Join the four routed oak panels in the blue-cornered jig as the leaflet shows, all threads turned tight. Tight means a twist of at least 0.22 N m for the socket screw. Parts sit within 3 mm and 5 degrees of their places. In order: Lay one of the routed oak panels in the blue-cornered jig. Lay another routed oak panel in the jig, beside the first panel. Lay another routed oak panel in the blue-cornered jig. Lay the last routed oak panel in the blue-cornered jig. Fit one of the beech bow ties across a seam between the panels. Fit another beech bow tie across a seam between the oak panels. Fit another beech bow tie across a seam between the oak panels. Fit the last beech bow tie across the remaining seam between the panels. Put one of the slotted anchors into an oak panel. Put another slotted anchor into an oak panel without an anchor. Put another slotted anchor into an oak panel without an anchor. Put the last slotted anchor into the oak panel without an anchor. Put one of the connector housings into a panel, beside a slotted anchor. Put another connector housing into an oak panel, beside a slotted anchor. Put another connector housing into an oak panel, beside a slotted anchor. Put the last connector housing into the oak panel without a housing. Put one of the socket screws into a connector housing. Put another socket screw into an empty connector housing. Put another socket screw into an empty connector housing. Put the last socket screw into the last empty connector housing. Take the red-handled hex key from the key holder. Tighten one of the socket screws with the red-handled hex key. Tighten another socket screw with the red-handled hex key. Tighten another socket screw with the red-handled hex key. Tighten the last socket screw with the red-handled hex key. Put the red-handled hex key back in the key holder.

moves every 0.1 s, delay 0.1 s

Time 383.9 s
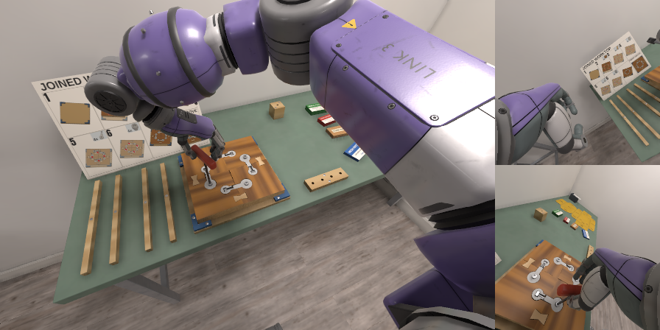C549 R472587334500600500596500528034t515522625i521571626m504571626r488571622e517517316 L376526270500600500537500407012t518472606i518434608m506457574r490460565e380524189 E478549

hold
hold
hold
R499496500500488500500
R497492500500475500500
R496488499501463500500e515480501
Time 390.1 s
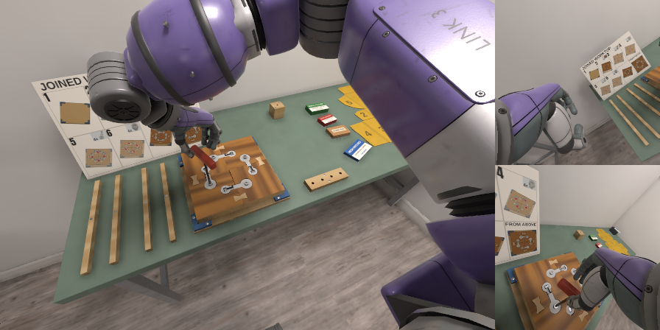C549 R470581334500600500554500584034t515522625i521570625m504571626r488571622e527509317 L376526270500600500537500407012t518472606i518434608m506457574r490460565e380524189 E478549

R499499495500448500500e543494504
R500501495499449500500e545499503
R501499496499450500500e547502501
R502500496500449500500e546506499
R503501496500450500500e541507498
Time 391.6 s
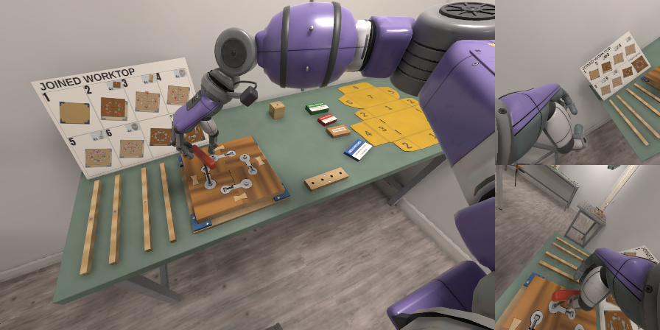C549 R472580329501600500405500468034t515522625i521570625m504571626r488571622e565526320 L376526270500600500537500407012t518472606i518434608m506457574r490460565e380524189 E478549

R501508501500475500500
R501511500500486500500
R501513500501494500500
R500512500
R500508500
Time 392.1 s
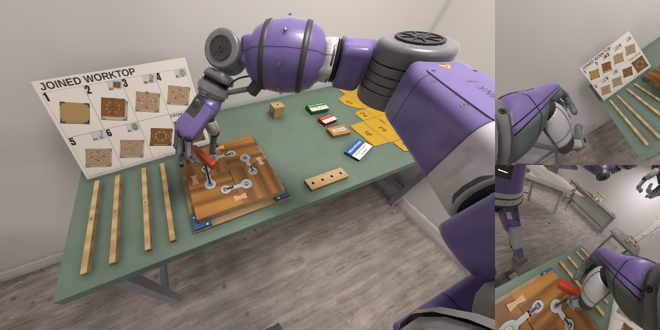C549 R473585329500600500426500432034t515522625i521570625m504571626r488571622e557533322 L376526270500600500537500407012t518472606i518434608m506457574r490460565e380524189 E478549

hold
hold
hold
Rt500506500i500497501m500495500r500495500
Rm500494500r500494500
Rt500506500i500495500m500494500r500494500
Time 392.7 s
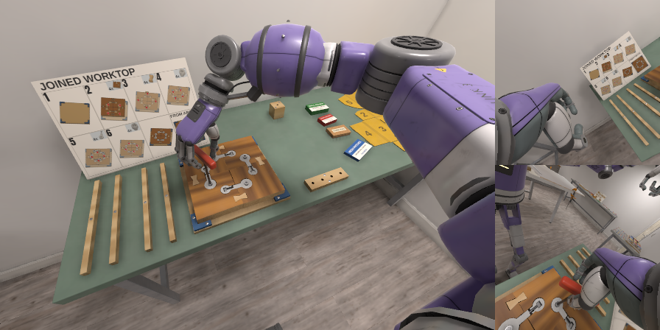C549 R473587329500600500426500432029t515525625i521569626m504568626r488569622e557534322 L376526270500600500537500407012t518472606i518434608m506457574r490460565e380524189 E478549

Rt500506500i500493500m500494500r500494500
Rt500505500i500493500m500494500r500494500
Rt500506500i500494500m500494500r500494500
Rt500501499i500493499m500499499r500494499
Rt500507498i499496499m500498499r500498499
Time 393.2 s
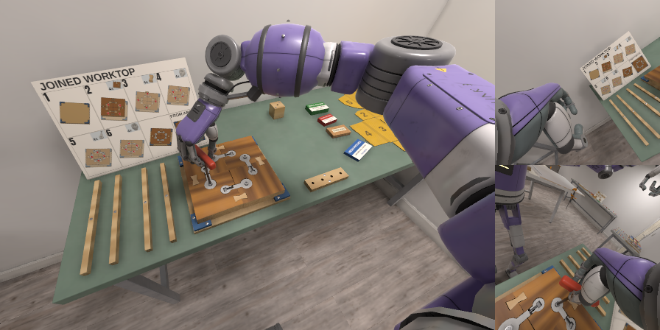C549 R473587329500600501426500432015t515531625i521561626m504560626r488560622e557534322 L376526270500600500537500407012t518472606i518434608m506457574r490460565e380524189 E478549

Rt502524491i499488495m500494497r500497499
Rt504539482i499481491m500489495r500496498
R499500500500504500500t505543477i499476489m501487494r501494498
R498501499500515500500i498476489e511494498
R498501499500528500500t505541478
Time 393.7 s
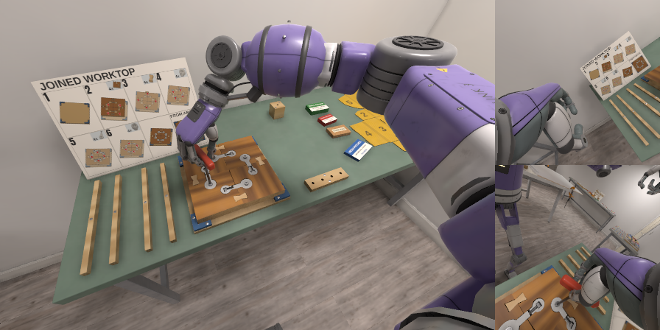C549 R473587329500600500423500436012t516533624i520560625m504559625r488558622e557534321 L376526270500600500537500407012t518472606i518434608m506457574r490460565e380524189 E478549

R497501499500539500500i499475488
R496501499500544500500e520477495
R496501500500541500500e511473496
R497501500499538501500e504477497
R497502500499536500500e502492499
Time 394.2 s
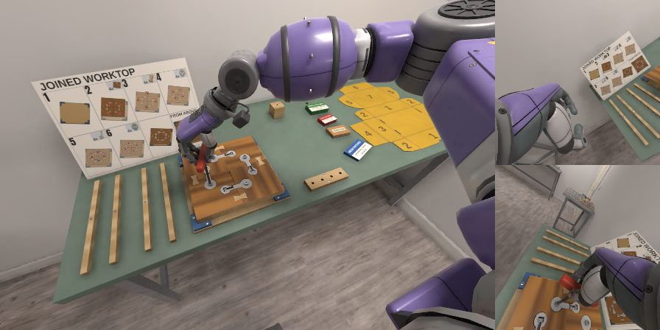C549 R471587329501600501400501502012t517533624i523560625m505559625r488558622e566524319 L376526270500600500537500407012t518472606i518434608m506457574r490460565e380524189 E478549

R497502500500538500500e500513501
R497501502500541500500e493520503
R497501504500545500500
R496501504500548500500
R497501504500551500500e461504507
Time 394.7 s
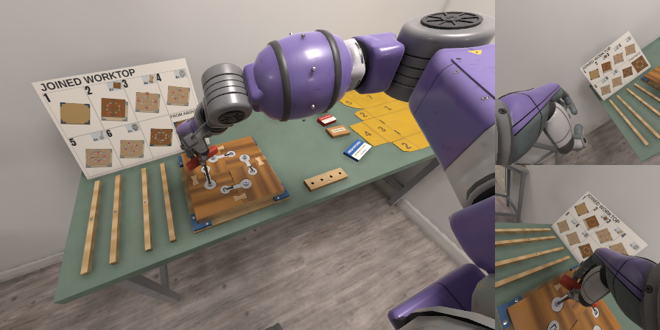C549 R470587330501600500429500571012t517533624i523559625m505559625r488558622e563527320 L375526270500600500537500407012t518472606i518434608m506457574r490460565e380525189 E478549

R498501505500552500500e454502505
R499501505500552500500e451498502
R500501505500552500500e452499499
R501501504500548499500e456498497
R501502503500544499500e459487494
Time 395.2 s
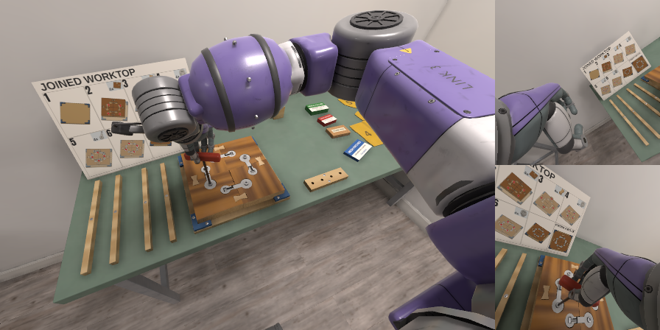C549 R469587333499600500516500599012t516533624i523559625m505559625r488559622e541527322 L376526270500600500537500407012t518472606i518434608m506457574r490460565e380524189 E478549

R502501503500538499500t504541478i496477489r500493497e466480492
R503501502500533499500t506542478i496479490e472483492
R502501502500529500500e478493494
R502501502500525500500t511543478i496483492r501488495
R502501501499521500500e487500496
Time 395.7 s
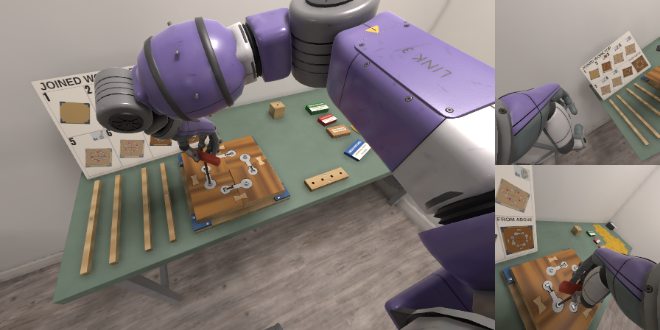C549 R470587334500600501570500571011t509531624i525554624m505560625r488565623e525520319 L376526270500600500537500407012t518472606i518434608m506457574r490460565e380524189 E478549

R502502500499516499500t515543477m499486493r501487495e489494495
R502501500500510499500t517544477i500485493r501487495
R501501499i501487494r501487495
Rt520545477
hold
Rt521545476r500488495
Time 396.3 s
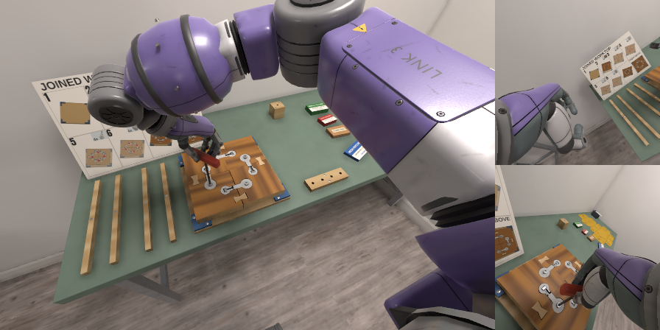C549 R470587334500600501582499557012t506531624i520554624m503560625r488567622e521519317 L376526270500600500537500407012t518472606i518434608m506457574r490460565e380524189 E478549

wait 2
R502501500499504500500t522545475r500489496
R502501500499508500500
R502501500499510500500t523546475i500488495r500489496e494499498
R502501500500510499500
R501501500500508499500
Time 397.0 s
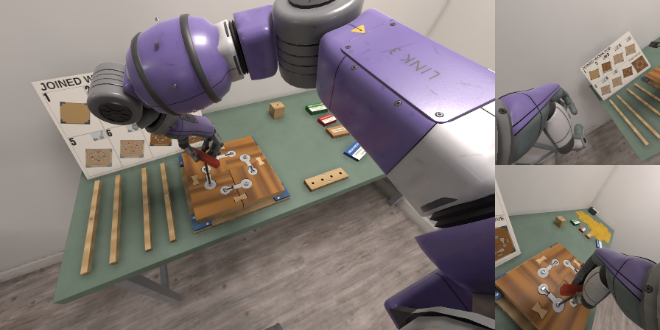C549 R470587334500600500586500552012t506530624i520553623m504561625r488568622e520519317 L376526270500600500537500407012t518472606i518434608m506457574r490460565e380524189 E478549

hold
hold
R501501499499489500500
R499501498499476500500i500490496r499488496e511490502
R499500498500471499500
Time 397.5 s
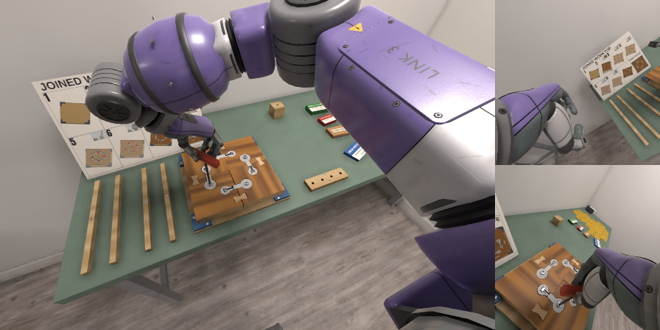C549 R470587334500600500584500554012t506531624i520553624m504561625r488568622e520518317 L376526270500600500537500407012t518472606i518434608m506457574r490460565e380524189 E478549

R499500498500472499500t521545475i499486494
R499501498499472500500t519544475i498483492
R499501498499472500500i498480490m501485492r501494498
R499501498500476499500t514542476i498478490r500497499
R499501498500482499500i496475488r500499500e511494501
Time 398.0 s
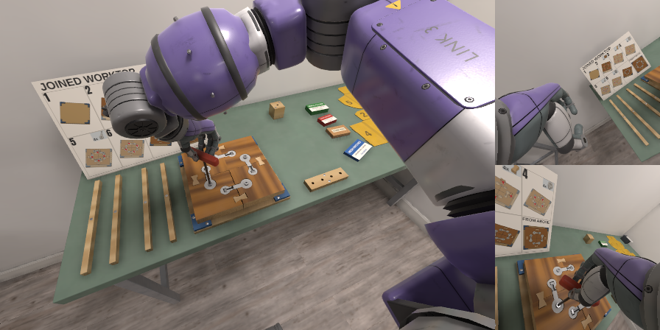C549 R469587333500600500543500590012t519533624i523560626m503559625r487560619e529514319 L376526270500600500537500407012t518472606i518434608m506457574r490460565e380524189 E478549

R499501498499490500500t505541477i492473487m502489495r500500501
hold
R499500500t503540478i496473488r501499500
R499500500500500500500t502539479i499475489m500489495r501498500
hold
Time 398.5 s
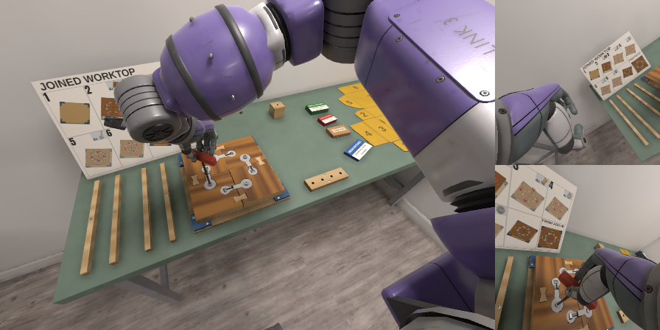C549 R469587333501600500526500596010t525534624i520560626m505557624r488558620e532512319 L376526270500600500537500407012t518472606i518434608m506457574r490460565e380524189 E478549

Rt501539479
hold
Rt501539479r500498500
R500500500500498501500
R500500500500494501500t500539479
R500499500500493500500
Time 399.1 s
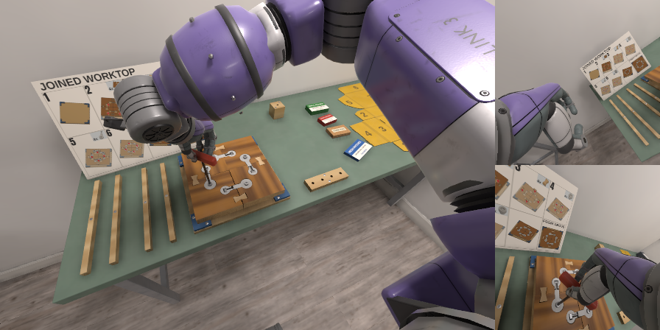C549 R469587332500600500524500597010t523535624i519561626m503557624r488556620e532512319 L376526270500600500537500407012t518472606i518434608m506457574r490460565e380524189 E478549

R499498500500495500500t498538479i501474488r500498500
R499497500500497500500
R499496500500497500500t497538480
R500495499500497501500
R500495499500498501500t496538480r500498499
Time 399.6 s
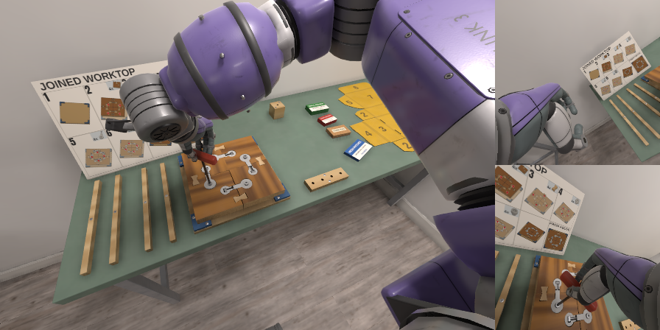C549 R469586332501600501515499599009t523535624i518561626m503557624r488554620e535511319 L376526270500600500537500407012t518472606i518434608m506457574r490460565e380524189 E478549

R500497500500498500500t495538480i502473488
hold
Rt494538479
hold
Rt493538479
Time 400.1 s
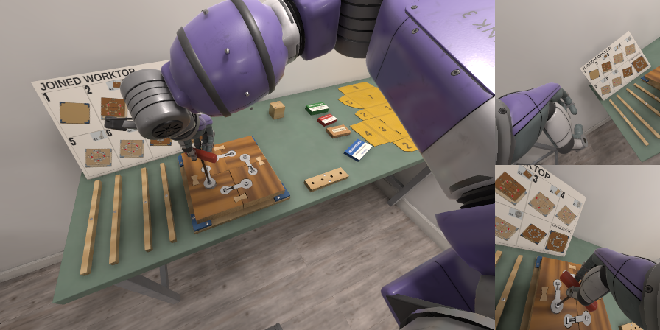C549 R469585332500600501512499599010t522535624i519561626m503557624r488554620e536510319 L376526270500600500537500407012t518472606i518434608m506457574r490460565e380524189 E478549

hold
Rt492538480m502489495
hold
hold
R500501500t492538479i500474488r500496498
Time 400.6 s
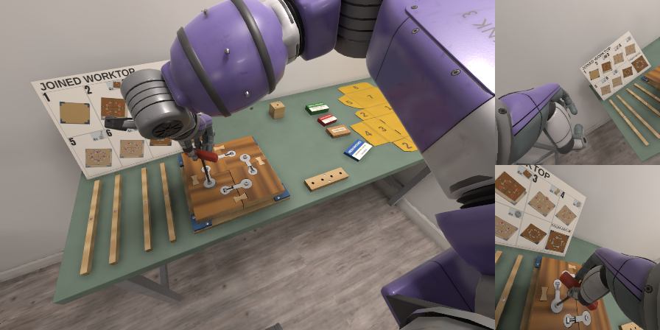C549 R469585332500600501512499599010t520534624i519561626m503558624r488555620e536510319 L376526270500600500537500407012t518472606i518434608m506457574r490460565e380524189 E478549

R500502500499499500500
R500501499499497500500
R500500499500496500500t493540478i497478489
R500499500501495501500i497479490r501493497
Ri494482492m501489495
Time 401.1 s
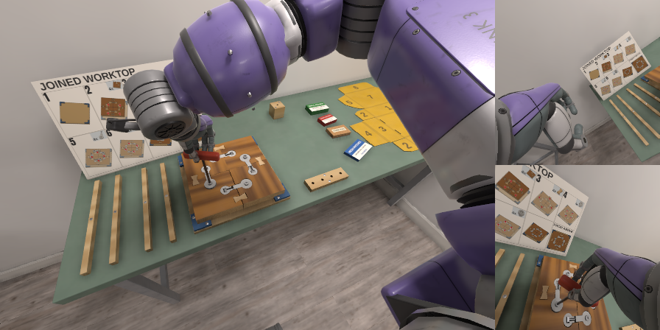C549 R469585332501600500508500600012t516531625i526558625m503558625r487558621e537511319 L376526270500600500537500407012t518472606i518434608m506457574r490460565e380524189 E478549

R499499500500498500500i490487494
Rt498543478i493484493
Rt501542479i498481491
hold
hold
R501500500500508500500
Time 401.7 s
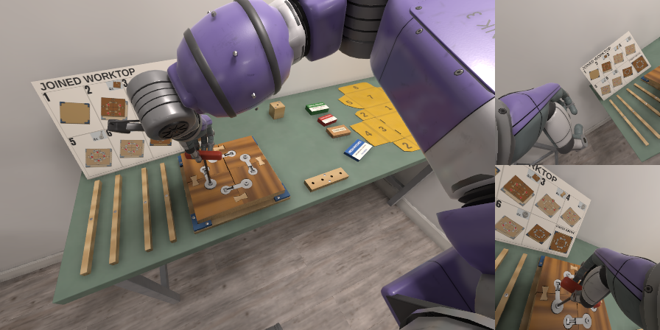C549 R469585332500600500505500600012t511531624i521558625m503558625r487558621e537511319 L376526270500600500537500407012t518472606i518434608m506457574r490460565e380524189 E478549

R501500501500515500500e487499498
R500500501500513500500t503542479i499481492r502491496
R500500501500508500500
R500500501500505500500
R500500500500504500500t504542479i496483492
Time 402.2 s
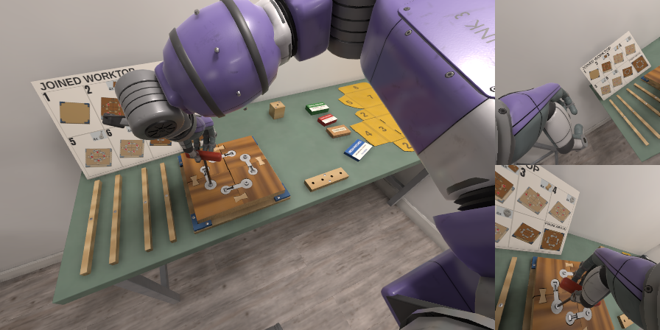C549 R469585333500600500522500597012t511531624i524557625m504558625r488559621e534511319 L376526270500600500537500407012t518472606i518434608m506457574r490460565e380524189 E478549

hold
hold
Rt506542478
hold
hold
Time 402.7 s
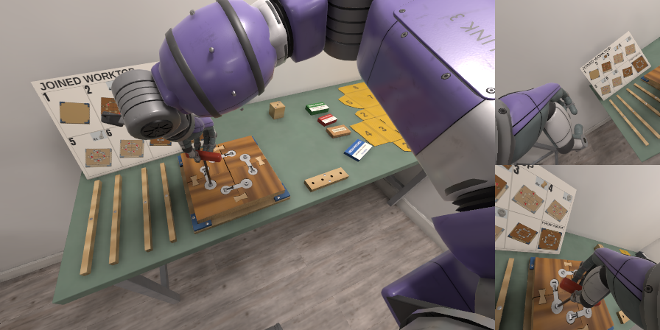C549 R469585333500600500526500597012t511531624i523557625m504558625r488559621e533511319 L376526270500600500537500407012t518472606i518434608m506457574r490460565e380524189 E478549

R500495500
R500489500
R500487500t506542479i497481491r501491496
R500488500
hold
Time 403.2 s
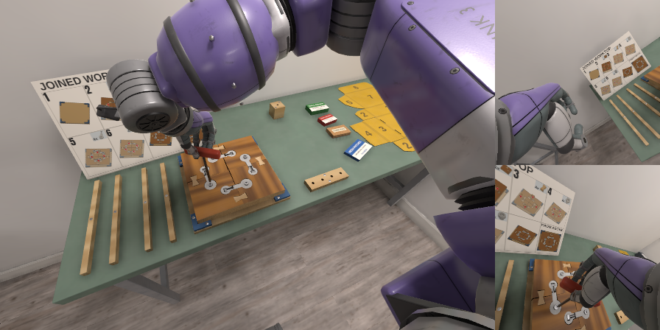C549 R469582333500600501526500597012t512531624i524558625m504558625r488559621e533509318 L376526270500600500537500407012t518472606i518434608m506457574r490460565e380524189 E478549

hold
R500500500
hold
R500499500
Rt506542479i494480491r501491495 B504496500
B511488500
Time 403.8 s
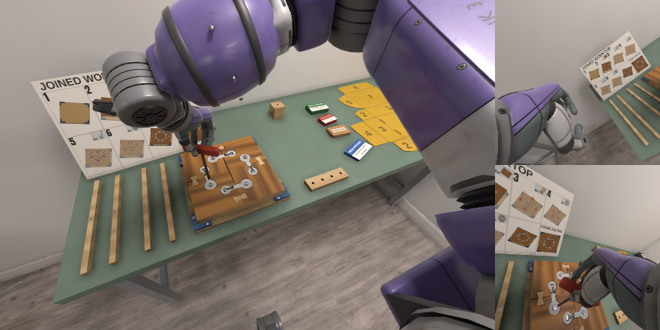C549 R469580333500600500526500597012t513531624i526557625m504558625r488559621e534508318 L376526270500600500537500407012t518472606i518434608m506457574r490460565e380524189 E478549

B519479500
R502502504499500500500t506542478r500494497 B524473500
B527470499
B526472499
B521477500
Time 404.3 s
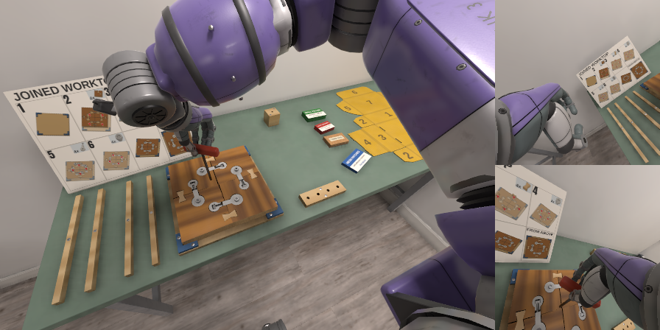C549 R469580332500600500526500597012t514531624i524558625m504558625r488557619e532509316 L376526270500600500537500407012t518472606i518434608m506457574r490460565e379524187 E478549

B514484500
B507492500
Rt506542478i496478489
hold
hold
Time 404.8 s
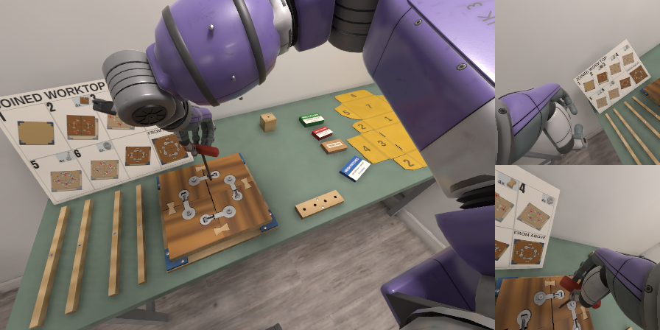C549 R469580333500600500526500597012t515532624i521559625m504558624r488557619e534509318 L376526270500600500537500407012t518472606i518434608m506457574r490460565e380524189 E478549

Rt506541479i499478490
hold
Rt504540479i498476489
Ri494475488
hold
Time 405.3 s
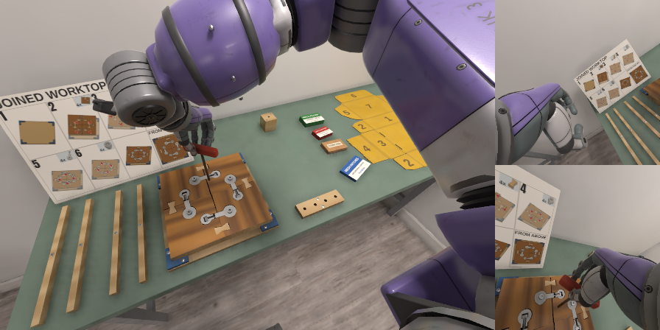C549 R469580333500600500526500597012t517532624i525560626m504558625r488557619e534509318 L376526270500600500537500407012t518472606i518434608m506457574r490460565e380524189 E478549

hold
R500499500500497500500i499476490
R499497500500492500500t502534484i500481492m501492496r500498499
R497494500500486501500t501530488i498482493m501493497r500499500
R496493500500480501500t500526490i496483493m501494497
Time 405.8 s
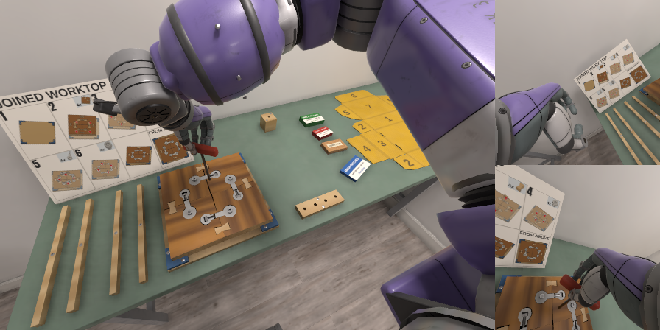C549 R469579333500600500518500598012t517532624i522560626m504558625r488556618e535508318 L376526270500600500537500407012t518472606i518434608m506457574r490460565e380524189 E478549

R496491501500474501500t500524492i499486495m501495498
R495489501500469501500t500522493i500487496e527495500
R495488501500467501500t500521493i500488496m501496498e529496499
R495488501499466501500t499520493i500488496e530499499
R494488501499466501500t499519493r500499500e528501500
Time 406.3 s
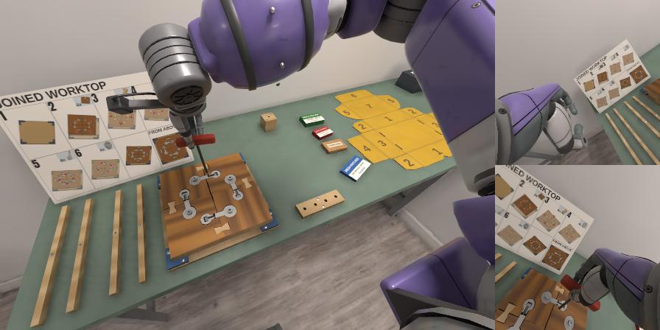C549 R466574333499600499465500594013t516532625i520561626m505559625r488556619e547506318 L376525270500600500537500407012t518472606i518434608m506457574r490460565e380524189 E478549

R494488502499466501500t499518494i500488496e524503499
R495488501499466501500i500489496m500496499e520505499
R495488501499466501500e515507500
R494488501499466501500e509508501
R494489502499466501500t500518494m500496498e503512503
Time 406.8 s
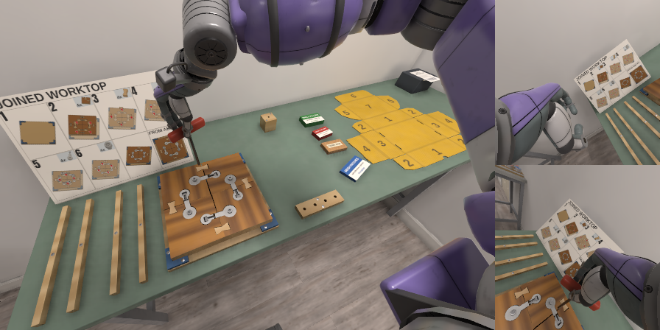C549 R463568333498600496416501554013t515532625i521561626m505559625r488557620e559508318 L376526270500600500537500407012t518472606i518434608m506457574r490460565e380524189 E478549

R494488502499465501500t500517494e497513504
R495490501499467500500e490518506
R495492500499471500500e486517506
R496500500499477500500e485514505
R497506500500486500500
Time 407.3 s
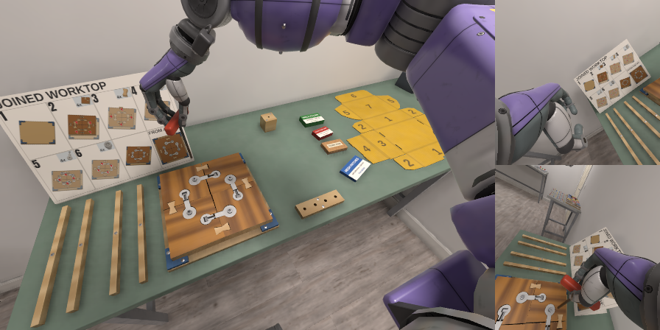C549 R460562334500600493400500499013t515532625i521560626m505559625r488557620e556516320 L376526270500600500537500407012t518472606i518434608m506457574r490460565e380524189 E478549

R499511500501494500500
R501509500
hold
R500500500500500500500
hold
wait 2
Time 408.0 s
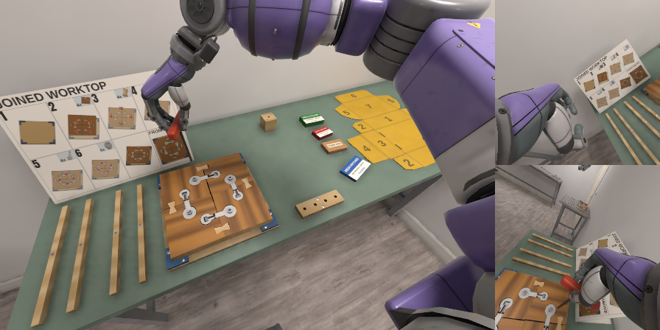C549 R460566334501600494401500490013t515532625i521560626m505559625r488557620e554520321 L376526270500600500537500407012t518472606i518434608m506457574r490460565e380524189 E478549

R500507499500501501500
R499515498501503501500
R499523497501505502500
R499526496501506503500
R500524496501506503500e506506500
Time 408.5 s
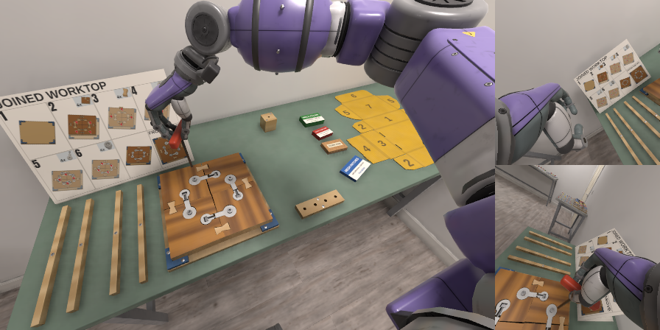C549 R459573333498600495400498495013t515532625i521560626m505559625r488557620e555522321 L376526270500600500537500407012t518472606i518434608m506457574r490460565e380524189 E478549

R500518497501504502500e503503500
R500509498e502501500
hold
hold
hold
hold
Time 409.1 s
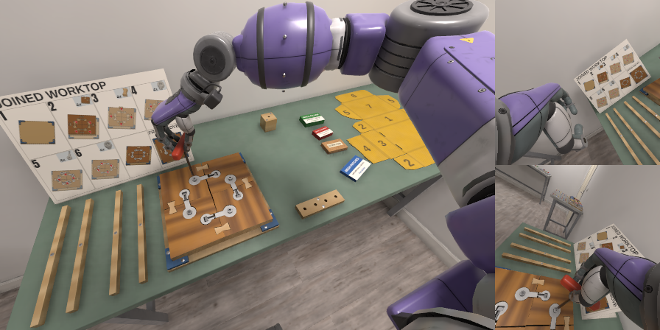C549 R459579332496600496400496500013t515532625i521560626m505559625r488557620e557524321 L376525270500600500537500407012t518472606i518434608m506457574r490460565e380524189 E478549

R500500500501499501500
R501500500502498502500
R502500499502498503500
R501500499502498503500
hold
hold
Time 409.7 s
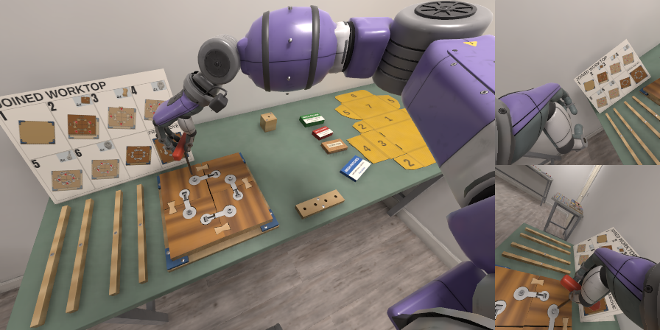C549 R459579332492600499400492497013t515532625i521560626m505559625r488557620e559525321 L376525270500600500537500407012t518472606i518434608m506457574r490460565e380524189 E478549

R500500500501500500500
hold
hold
R500499500499501499500
R500499501498502498500
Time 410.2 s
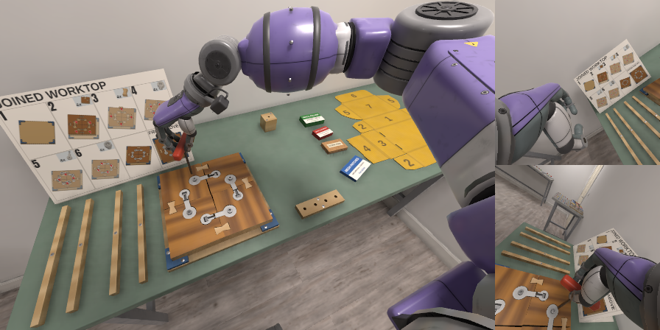C549 R459580332492600500400492496013t515532625i521560626m505559625r488557620e560525321 L376525270500600500537500407012t518472606i518434608m506457574r490460565e380524189 E478549

R499499502497503498500
R499499502497502498500
hold
R500500500500501499500
hold
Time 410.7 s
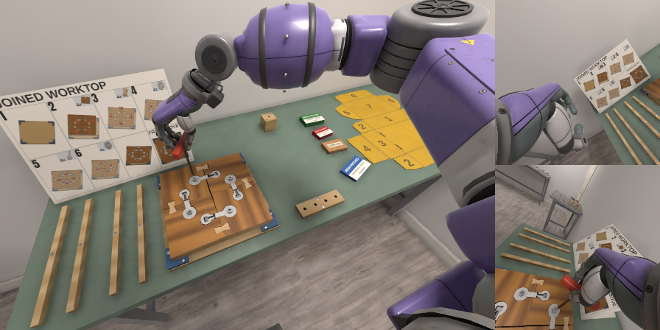C549 R459579332495600496400495500013t515532625i521560626m505559625r488557620e558524321 L376525270500600500537500407012t518472606i518434608m506457574r490460565e380524189 E478549

hold
hold
R500504499500496500500
R501508499500494500500
R501509500500496500500
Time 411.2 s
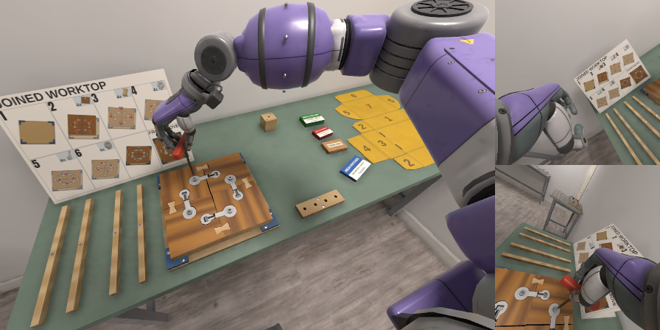C549 R459580332495600496400495498013t515532625i521560626m505559625r488557620e558525321 L376525270500600500537500407012t518472606i518434608m506457574r490460565e380524189 E478549

R501509500
R500507500
R500506500
R500506500
R500505500
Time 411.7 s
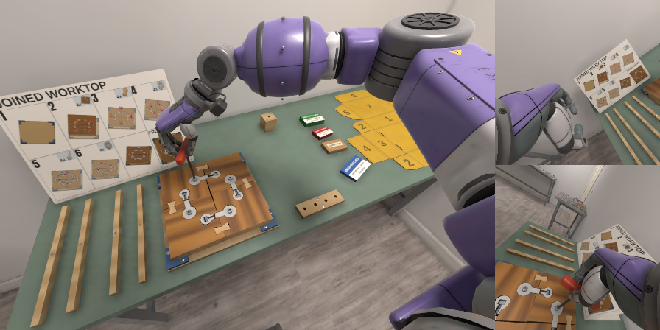C549 R460584332496600496400495495013t515532625i521560626m505559625r488557620e557528321 L376525270500600500537500407012t518472606i518434608m506457574r490460565e380524189 E478549

hold
hold
hold
R501498500
R501493500
R501487500
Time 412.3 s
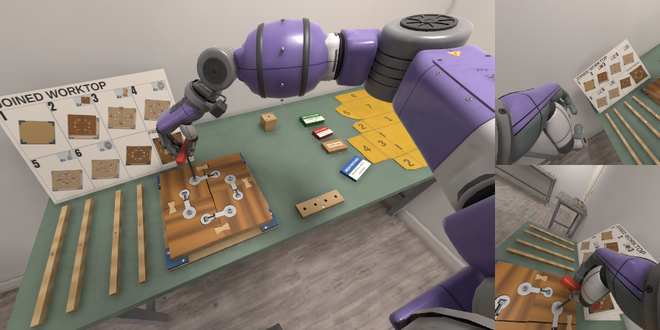C549 R460584332496600496400495495013t515532624i521560626m505559625r488557620e557528321 L376526270500600500537500407012t518472606i518434608m506457574r490460565e380524189 E478549

R502485500e502491499
R501490500e501493499
Re499498500
hold
hold
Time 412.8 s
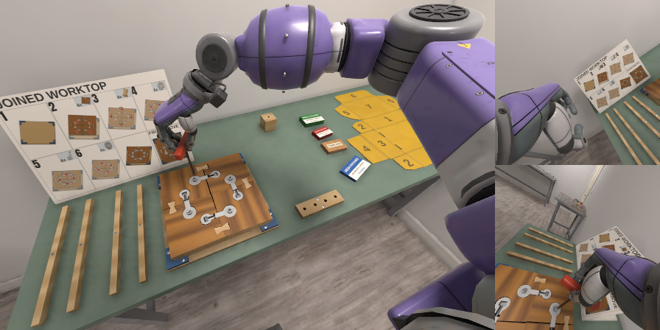C549 R460580332496600496400495495013t515532624i521560626m505559625r488557620e558525321 L376526270500600500537500407012t518472606i518434608m506457574r490460565e380524189 E478549

hold
Rt499517495i500491497
hold
hold
R499500500
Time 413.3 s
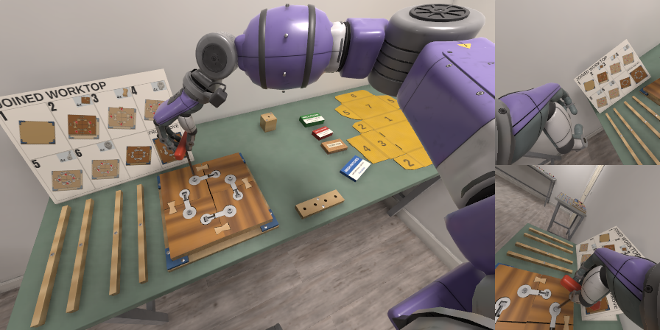C549 R460580332496600496400495495013t515531625i521560626m505559625r488557620e558526321 L376526270500600500537500407012t518472606i518434608m506457574r490460565e380524189 E478549

R497500499
hold
hold
hold
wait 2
R500503501500503500500
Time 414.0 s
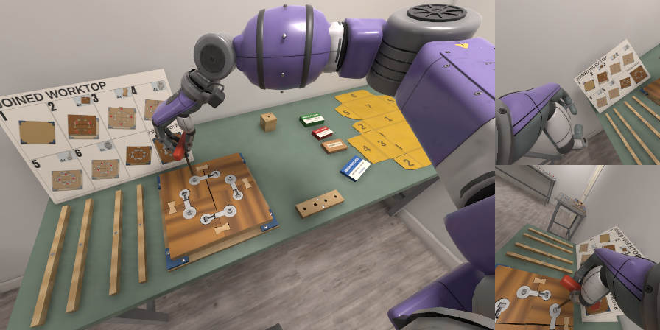C549 R459580332496600496400495495013t515531625i521560626m505559625r488557620e557526321 L376526270500600500537500407012t518472606i518434608m506457574r490460565e380524189 E478549

R501507501500506500500
R501509501
R500509500
R499507500t501517495
R499506500
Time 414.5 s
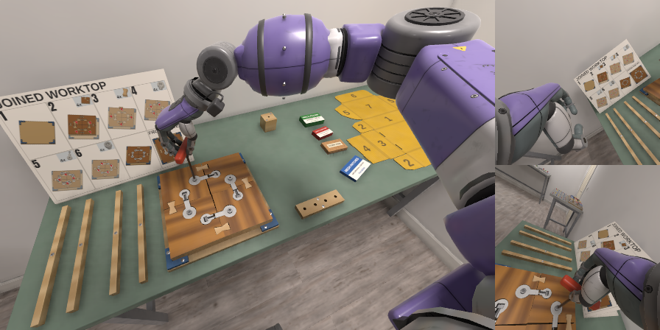C549 R459584332495600496400495500013t515531625i521560626m505559625r488557620e558526321 L376526270500600500537500407012t518472606i518434608m506457574r490460565e380524189 E478549

R500505500
R501504500
hold
R500502500
hold
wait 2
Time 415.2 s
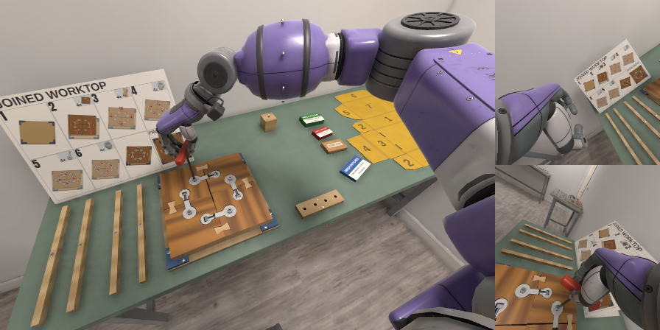C549 R459585332495600497400495500013t515531625i521560626m505559625r488557620e557528321 L376526270500600500537500407012t518472606i518434608m506457574r490460565e380524189 E478549

R501500500
R500499500500503500500e499495500
R499499500500514500500e500486499
R498499500500524500500
R498501500500520500500
R499502500
